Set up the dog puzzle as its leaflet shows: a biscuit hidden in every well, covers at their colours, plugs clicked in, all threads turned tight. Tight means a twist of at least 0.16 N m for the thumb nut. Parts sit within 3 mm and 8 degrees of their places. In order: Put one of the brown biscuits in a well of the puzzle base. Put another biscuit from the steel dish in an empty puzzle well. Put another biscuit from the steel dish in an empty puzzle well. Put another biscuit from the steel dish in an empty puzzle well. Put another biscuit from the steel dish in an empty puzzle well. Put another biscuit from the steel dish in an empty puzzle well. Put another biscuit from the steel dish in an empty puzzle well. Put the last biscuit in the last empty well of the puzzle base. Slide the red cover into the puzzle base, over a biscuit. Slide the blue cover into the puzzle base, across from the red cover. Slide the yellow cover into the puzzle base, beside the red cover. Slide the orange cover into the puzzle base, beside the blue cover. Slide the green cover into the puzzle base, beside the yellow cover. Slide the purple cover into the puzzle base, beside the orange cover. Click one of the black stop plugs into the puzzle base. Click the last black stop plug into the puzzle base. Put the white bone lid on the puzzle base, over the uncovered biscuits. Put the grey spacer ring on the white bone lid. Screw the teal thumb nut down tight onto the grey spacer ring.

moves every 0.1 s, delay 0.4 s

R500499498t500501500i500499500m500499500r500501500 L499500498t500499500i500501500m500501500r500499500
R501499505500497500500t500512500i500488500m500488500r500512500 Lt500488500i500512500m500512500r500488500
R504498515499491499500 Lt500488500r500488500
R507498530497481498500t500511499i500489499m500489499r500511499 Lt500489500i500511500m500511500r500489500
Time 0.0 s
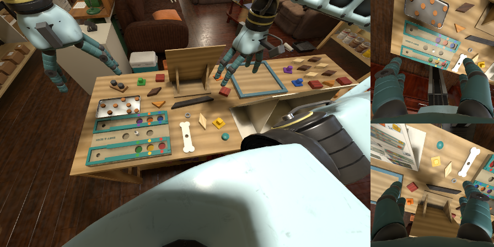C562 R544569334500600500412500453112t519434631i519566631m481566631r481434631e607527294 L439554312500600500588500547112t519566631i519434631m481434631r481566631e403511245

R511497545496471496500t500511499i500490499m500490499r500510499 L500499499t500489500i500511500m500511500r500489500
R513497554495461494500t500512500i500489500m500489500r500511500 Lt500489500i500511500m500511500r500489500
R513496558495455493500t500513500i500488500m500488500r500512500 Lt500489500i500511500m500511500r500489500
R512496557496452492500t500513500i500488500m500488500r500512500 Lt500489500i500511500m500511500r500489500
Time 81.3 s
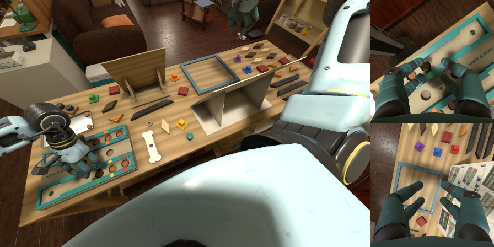C562 R560566400527594521562500421032t519476631i519524631m481524631r481476631e574515317 L408614266487591460406500533032t519524631i519476631m481476631r481524631e381539224

L478499535500548501500
L479501535500548501500
L479503535501548501500
L480505534501548501500e498499495
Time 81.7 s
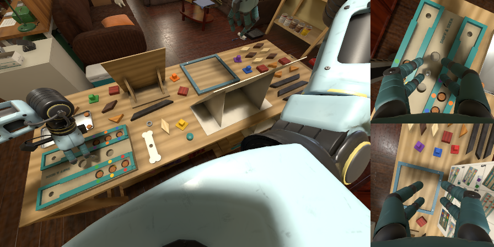C562 R560566400527594521562500421032t519476631i519524631m481524631r481476631e574514317 L400611279468591473436501577032t519524631i519476631m481476631r481524631e383536229

L481508534501548500500e498500495
L481510534501548500500e497502493
L482513534502548500500e497505494
L482515534502548500500
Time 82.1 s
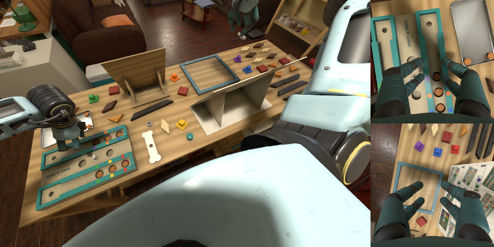C562 R560566400527594521562500421032t519476631i519524631m481524631r481476631e574514317 L393612291458591493486501599032t519524631i519476631m481476631r481524631e383536230

L482516535502548500500
L482518535502546500500
L483519532502541500500
L485520528502535500500
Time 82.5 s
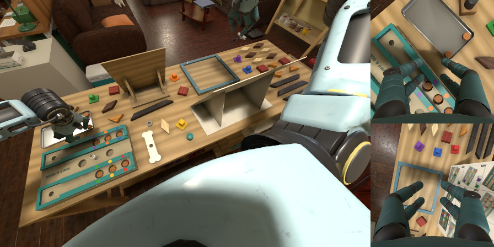C562 R560565400527594521562500421032t519476631i519524631m481524631r481476631e574514317 L387616304462591516540501592032t519524631i519476631m481476631r481524631e383537228

L489519520502527500500
L494517513501520500500
L497511506
hold
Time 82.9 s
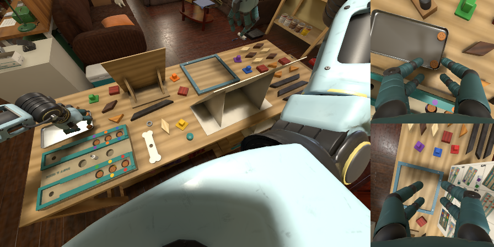C562 R560566400527594521562500421032t519476631i519524631m481524631r481476631e574514317 L381622316474591532578501562032t519524631i519476631m481476631r481524631e382541229

hold
hold
L500500498501500500500
hold
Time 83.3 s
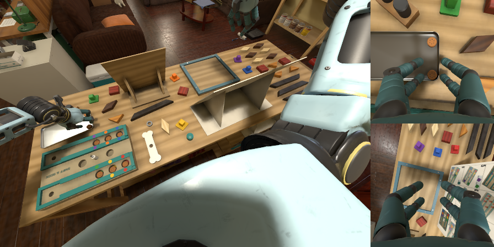C562 R560566400527594521562500421032t519476631i519524631m481524631r481476631e574514317 L380627319480591536588500548032t519524631i519476631m481476631r481524631e383544230

hold
hold
L499502498
L498504497
L498505497
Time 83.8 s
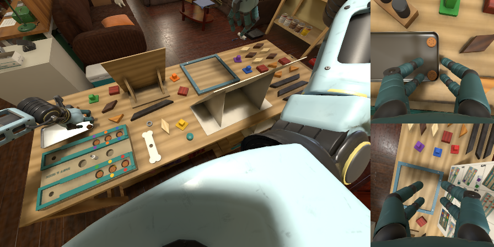C562 R560566400527594521562500421032t519476631i519524631m481524631r481476631e574514317 L380627319480591537588500548032t519524631i519476631m481476631r481524631e383544229

L499505498
hold
L500502499
L497500497
